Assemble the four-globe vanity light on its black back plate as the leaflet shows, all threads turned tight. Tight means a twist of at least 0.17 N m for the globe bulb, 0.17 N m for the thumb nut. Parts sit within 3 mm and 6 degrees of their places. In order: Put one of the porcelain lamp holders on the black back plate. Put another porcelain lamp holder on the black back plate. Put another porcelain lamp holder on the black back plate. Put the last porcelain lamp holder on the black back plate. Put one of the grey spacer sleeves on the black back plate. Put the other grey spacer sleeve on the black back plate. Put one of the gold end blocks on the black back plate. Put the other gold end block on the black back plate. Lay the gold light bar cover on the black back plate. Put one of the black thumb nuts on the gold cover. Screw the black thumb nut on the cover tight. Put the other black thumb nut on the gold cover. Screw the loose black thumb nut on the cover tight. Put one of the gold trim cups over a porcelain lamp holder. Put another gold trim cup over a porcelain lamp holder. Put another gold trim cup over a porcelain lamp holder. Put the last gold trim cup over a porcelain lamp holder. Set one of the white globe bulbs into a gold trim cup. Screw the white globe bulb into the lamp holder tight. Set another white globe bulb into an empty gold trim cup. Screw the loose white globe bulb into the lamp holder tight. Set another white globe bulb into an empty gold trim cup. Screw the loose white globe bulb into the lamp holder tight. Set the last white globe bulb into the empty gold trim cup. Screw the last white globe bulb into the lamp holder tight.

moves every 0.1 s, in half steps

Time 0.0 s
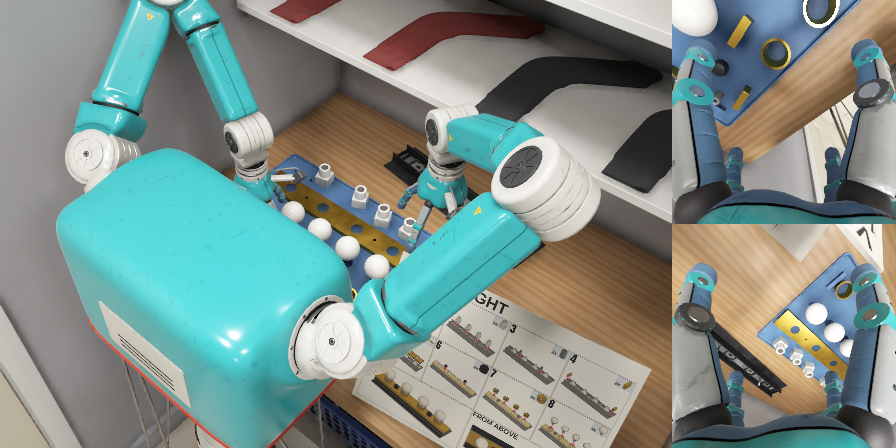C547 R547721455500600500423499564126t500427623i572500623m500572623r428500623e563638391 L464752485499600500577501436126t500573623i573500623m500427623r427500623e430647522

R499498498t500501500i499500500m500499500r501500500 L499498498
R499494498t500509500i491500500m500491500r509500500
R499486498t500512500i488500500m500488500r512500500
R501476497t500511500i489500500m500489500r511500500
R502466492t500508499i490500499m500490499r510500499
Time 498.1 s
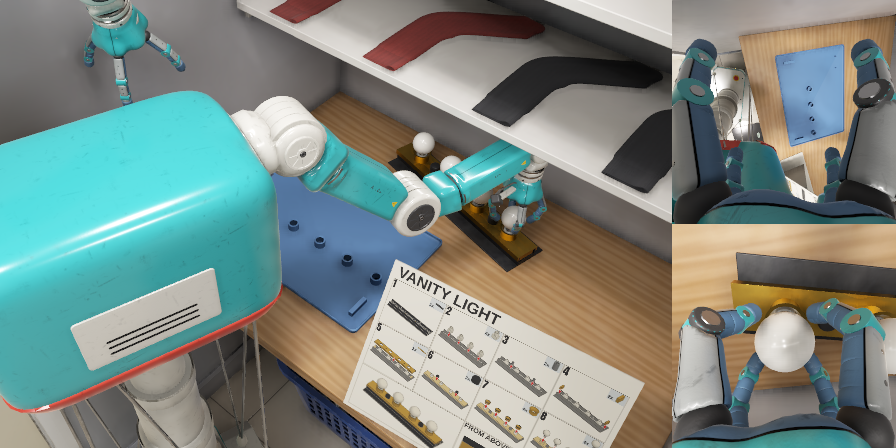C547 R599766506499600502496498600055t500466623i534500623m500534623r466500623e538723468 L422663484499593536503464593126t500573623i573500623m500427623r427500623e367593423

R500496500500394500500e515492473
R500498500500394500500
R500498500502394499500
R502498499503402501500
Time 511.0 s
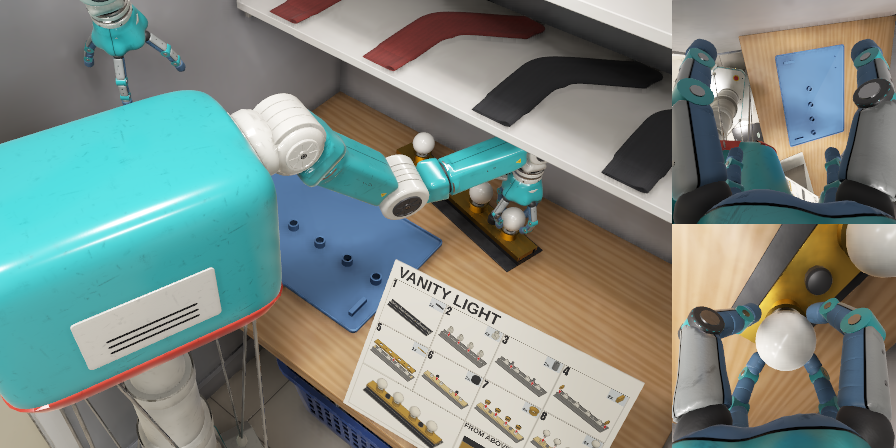C547 R599767506499600502582500557055t500466623i534500623m500534623r466500623e533723478 L422663484499593536503464593126t500573623i573500623m500427623r427500623e367593423

R500498500501400502500
R502498499502400499500
R501498497502400499500e511504474
R499496498501400502500
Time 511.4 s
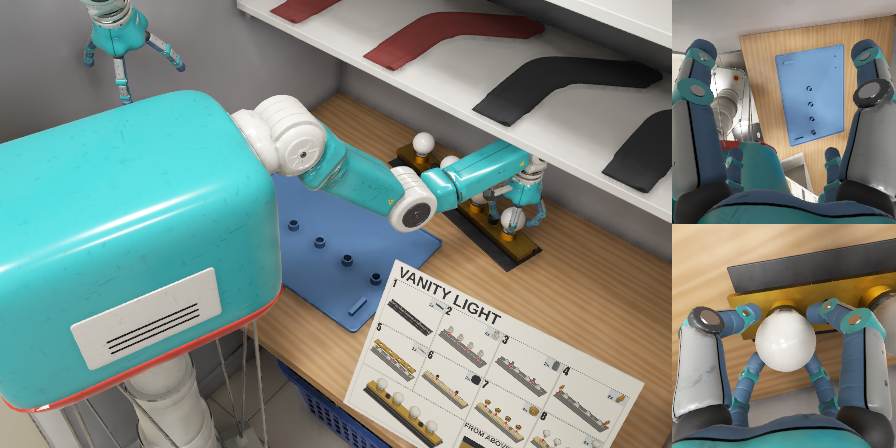C547 R599767506499600502520498598055t500466623i534500623m500534623r466500623e535723471 L422663484499593536503464593126t500573623i573500623m500427623r427500623e367593423

R500496500501406502500
R502498499500444500500
R500498500500480500500
R500498500
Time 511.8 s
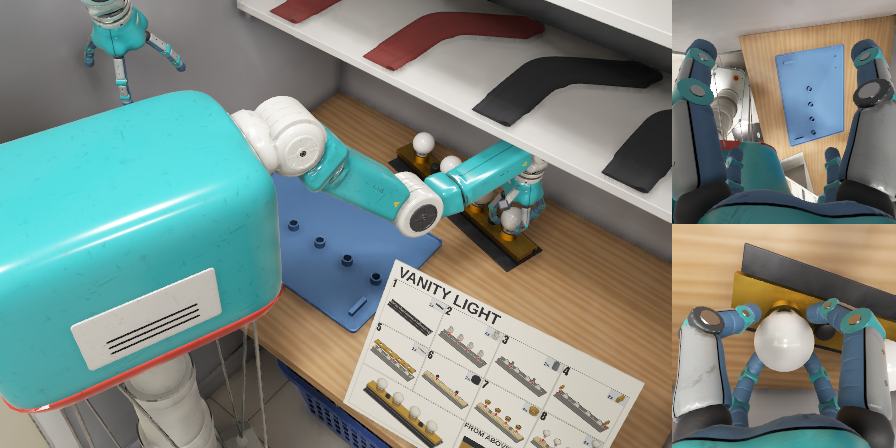C547 R599767506499600502485498599055t500466623i534500623m500534623r466500623e538723468 L423663484499593536503464593126t500573623i573500623m500427623r427500623e367593423

hold
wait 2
R501496502t500505500i495500500m500495500r505500500
R502496503500502500500
R501498502500504500500t500505500i495500500m500495500r505500500
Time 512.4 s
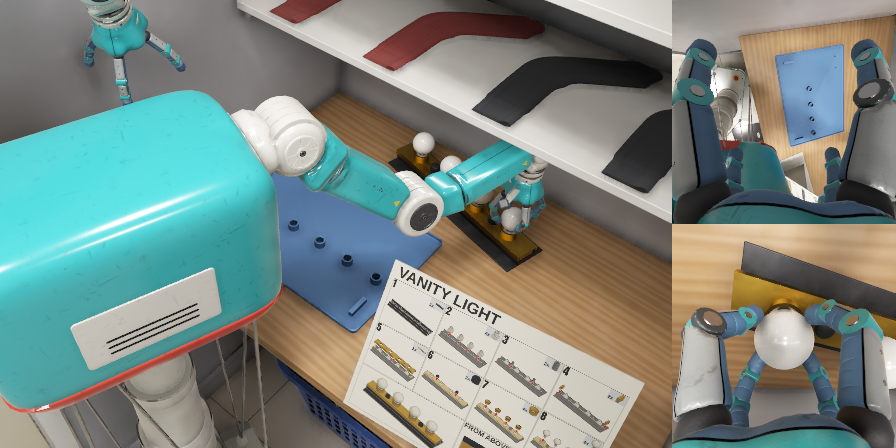C547 R599766506499600502486498599049t500469623i531500623m500532623r469500623e538722468 L422663484499593536503464593126t500573623i573500623m500427623r427500623e367593423

R500498500500510500500t500501500i498500500m500499500r501500500
R500498500500522500500t500505499i492500498m500492498r508500498
R500498500500536500500t500511497i485500495m500484495r515500495
R498500501500564500500t500515495i479500492m500479492r521500492
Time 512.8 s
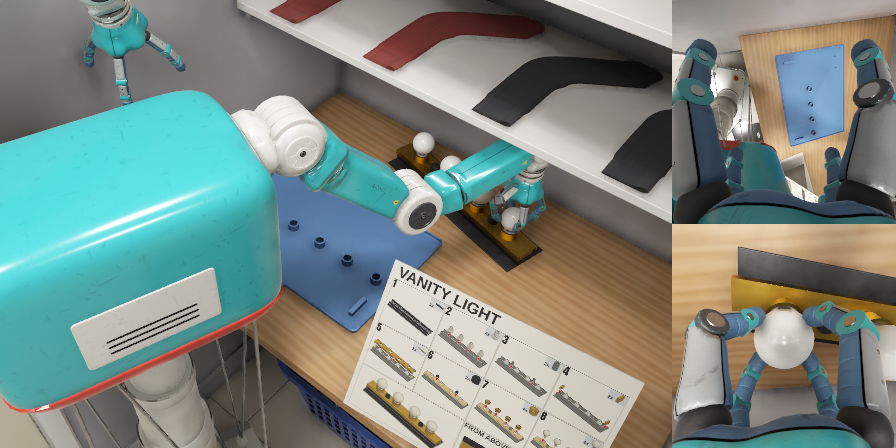C547 R599766506499600502502498600046t500470623i530500623m500530623r470500623e537722469 L422663484499593536503464593126t500573623i573500623m500427623r427500623e367593423

R498500501499590498500t500514494
R498500501499604498500e482502537
R500500500500604500500i481500493
R500500500500604500500t500513495
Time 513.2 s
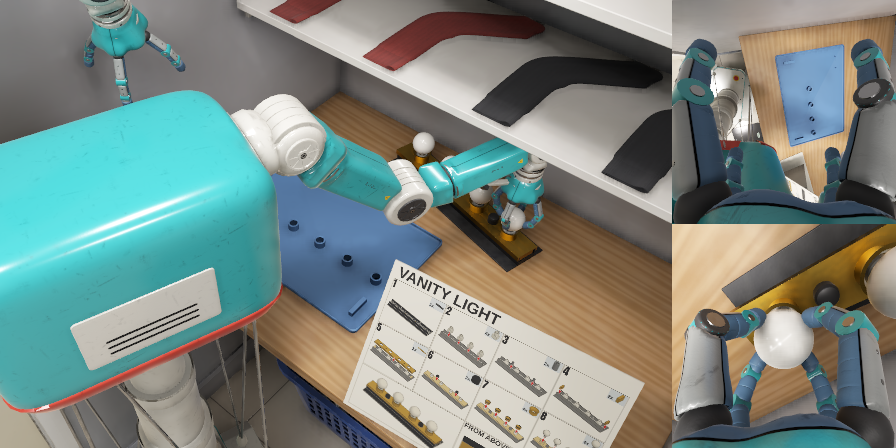C547 R599766506499600502569499573045t500471623i529500623m500529623r471500623e534723476 L422663484499593536503464593126t500573623i573500623m500427623r427500623e367593423

R500502500498604501500
R500502500498604501500
R498504501499604498500
R498504501499606498500
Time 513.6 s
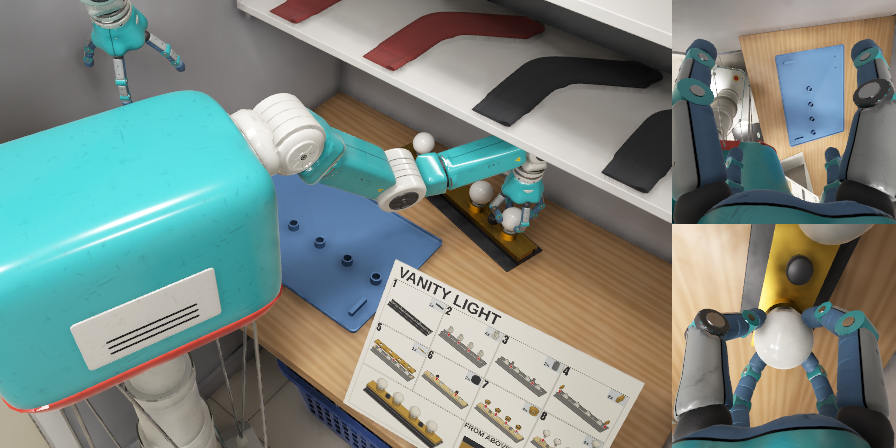C547 R600766506500600502600500503045t500471623i529500623m500529623r471500623e531721483 L422663484499593536503464593126t500573623i573500623m500427623r427500623e367593423

R498502501498604501500e490486535
R498502501498590501500
R498504501498574501500
R498502501500558500500
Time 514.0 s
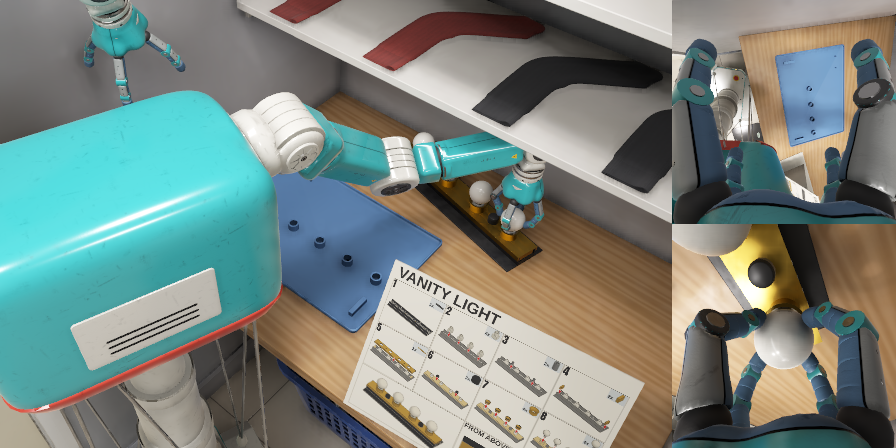C547 R600766506500600502579501439045t500471623i529500623m500529623r471500623e530719489 L422663484499593536503464593126t500573623i573500623m500427623r427500623e367593423

R498502501500542500500
R498502501501522502500
hold
hold
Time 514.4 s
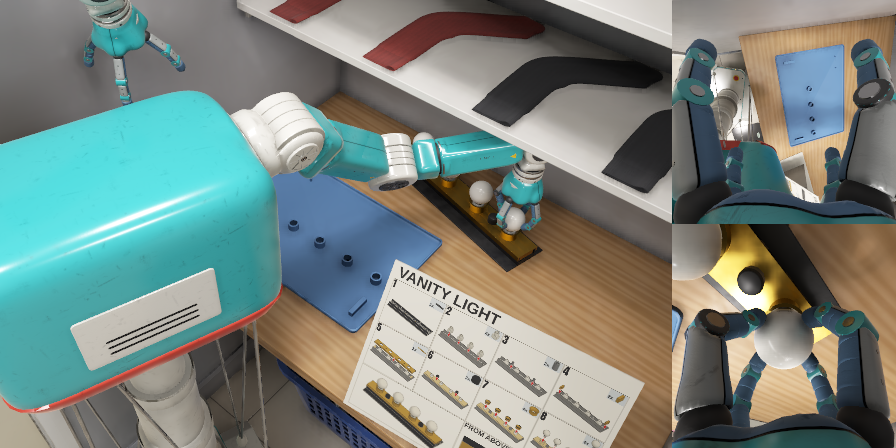C547 R600766506500600502566502424045t500471623i529500623m500529623r471500623e529718490 L422663484499593536503464593126t500573623i573500623m500427623r427500623e367593423

R498502501498514501500
R498502501498524501500
R498502501501518502500
hold
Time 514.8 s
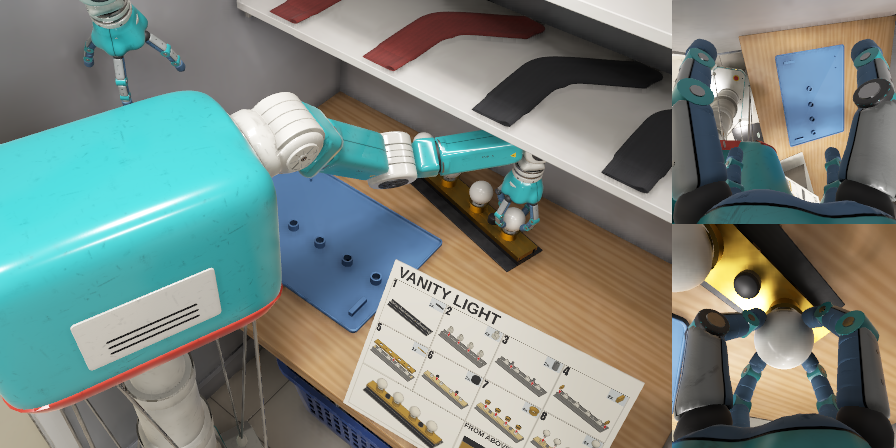C547 R600766506500600502556502417045t500471623i529500623m500529623r471500623e529717491 L422663484499593536503464593126t500573623i573500623m500427623r427500623e367593423

hold
R500498500500500500500
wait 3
Rt500511496i484500494m500483494r517500494
Rt500505499i493500498m500493498r507500498
Rt500499500i501500500m500501500r499500500
Rt500498500i502500500m500502500r498500500
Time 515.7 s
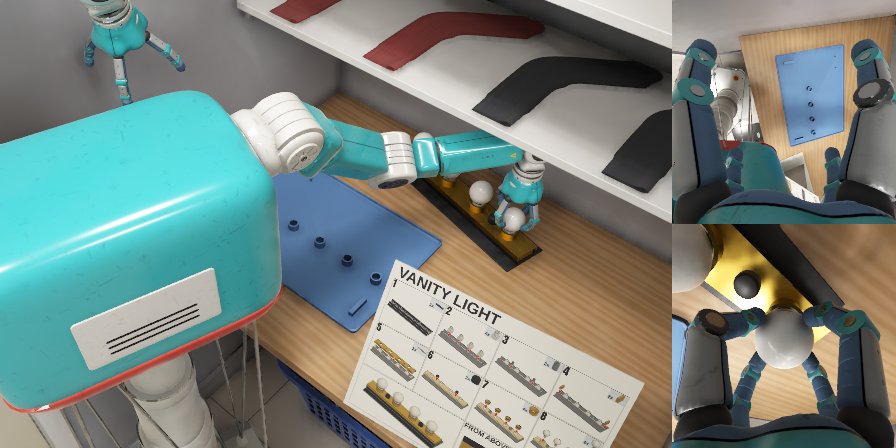C547 R600766506500600502556502417047t500470623i530500623m500531623r469500623e529717491 L422663484499593536503464593126t500573623i573500623m500427623r427500623e367593423

Rt500497500i503500500m500503500r497500500
Rt500496500i504500500m500503500r496500500
Rt500495500i506500500m500506500r494500500
Rt500495500
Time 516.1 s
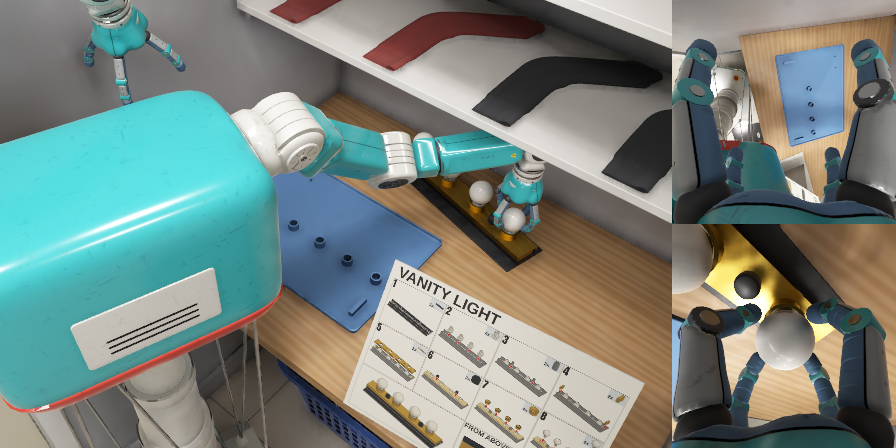C547 R600767506500600502556502417057t500465623i535500623m500535623r465500623e529717491 L422663484499593536503464593126t500573623i573500623m500427623r427500623e367593423

Rr497500500
Rm500501500
hold
R502488499
R502474499
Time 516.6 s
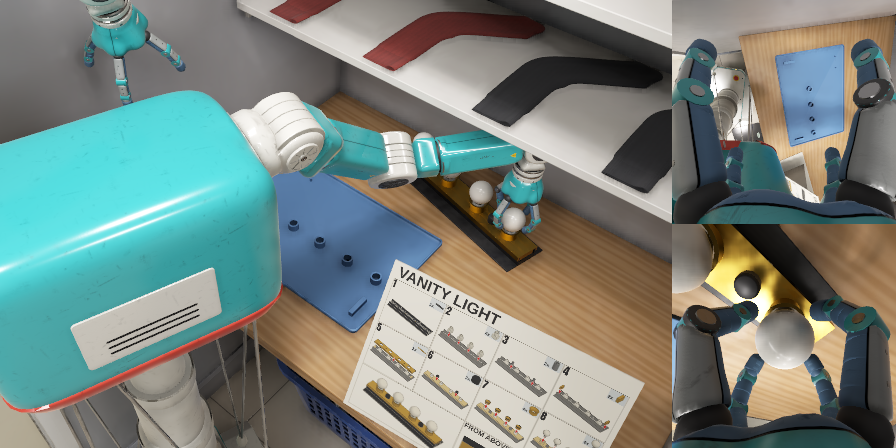C547 R600766506500600502556502417061t500463623i537500623m500537623r463500623e529717491 L422663484499593536503464593126t500573623i573500623m500427623r427500623e367593423

R497466499
R491464500500498496500
R467476502504494486500
R438490504506490478500
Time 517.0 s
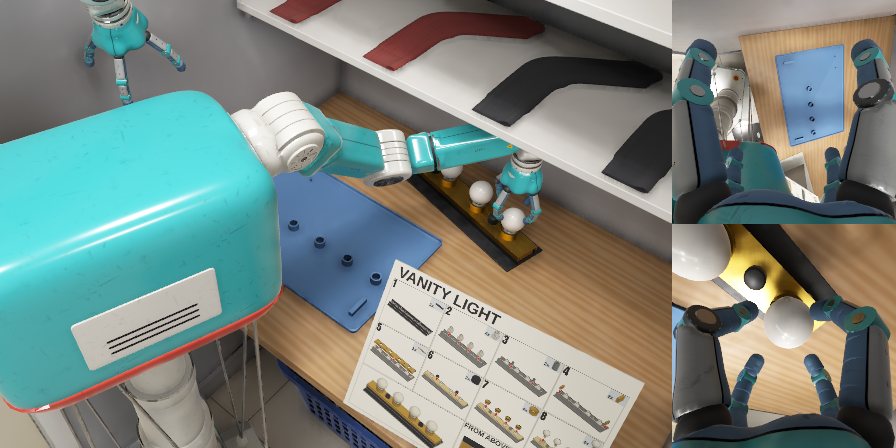C547 R597759506505600504558500418061t500463623i537500623m500537623r463500623e524719493 L423663484499593536503464593126t500573623i573500623m500427623r427500623e367593423

R414496514505486477500
R399496524504484479500
R397496532502482487500
R400494542501482497500
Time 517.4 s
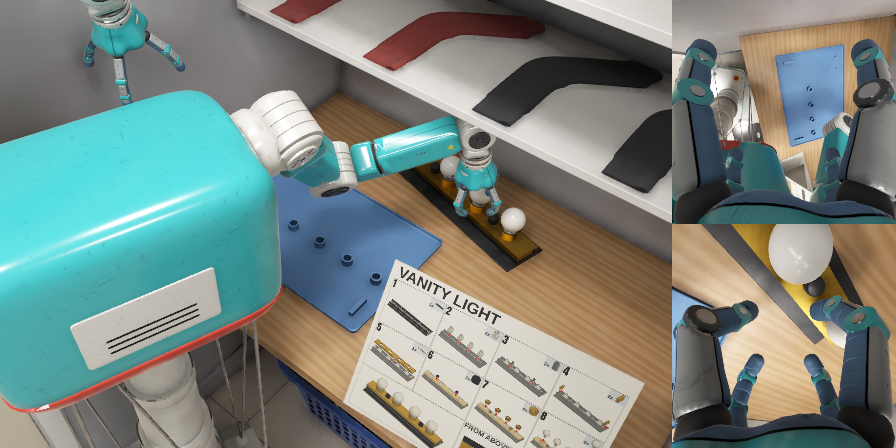C547 R576759511519598509566494426061t500463623i537500623m500537623r463500623e499729497 L422663484499593536503464593126t500573623i573500623m500427623r427500623e367593423

R403494547504482503500
R404496549506482503500
R402496545507482501500
R399496540508482498500
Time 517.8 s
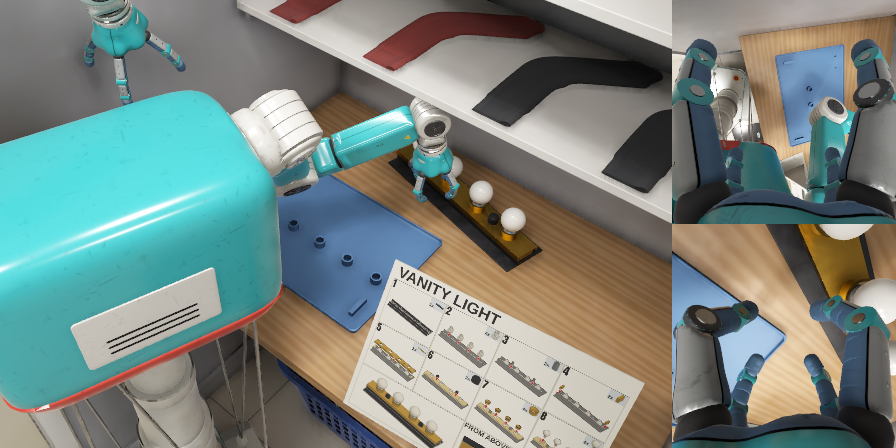C547 R554758521517597515576497435061t500463623i537500623m500537623r463500623e479730498 L422663484499593536503464593126t500573623i573500623m500427623r427500623e367593423

R404496533507482496500
R409494525506484494500
R430496518504488495500
R456496511503492498500
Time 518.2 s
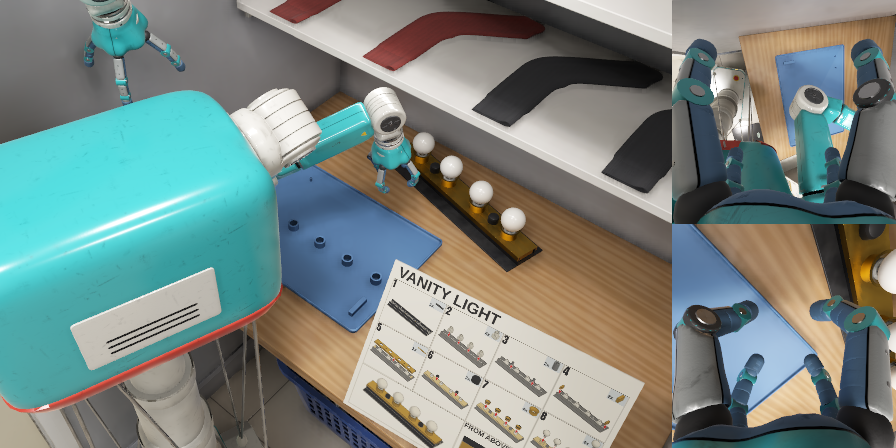C547 R535757528518596522583497444061t500463623i537500623m500537623r463500623e461730493 L422663484499593536503464593126t500573623i573500623m500427623r427500623e367593423

R480498504
R496498500500498500500
hold
hold
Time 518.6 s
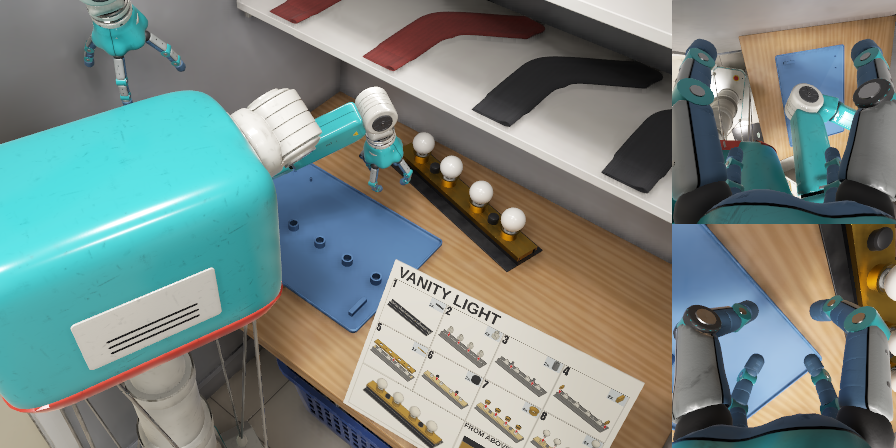C547 R532757528518596523584497446061t500463623i537500623m500537623r463500623e458729492 L422663484499593536503464593126t500573623i573500623m500427623r427500623e367593423

hold
hold
hold
hold
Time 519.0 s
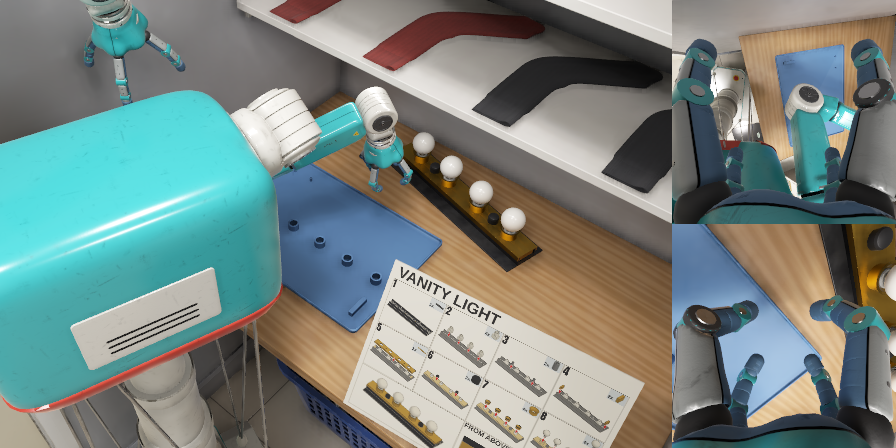C547 R532757528518596523584497446061t500463623i537500623m500537623r463500623e458729492 L422663484499593536503464593126t500573623i573500623m500427623r427500623e367593423

hold
hold
hold
hold
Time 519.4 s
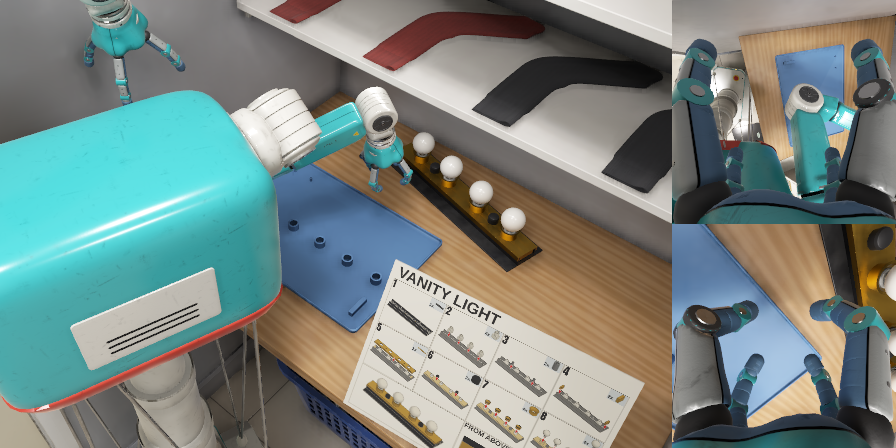C547 R532757528518596523584497446061t500463623i537500623m500537623r463500623e458729492 L422663484499593536503464593126t500573623i573500623m500427623r427500623e367593423

done
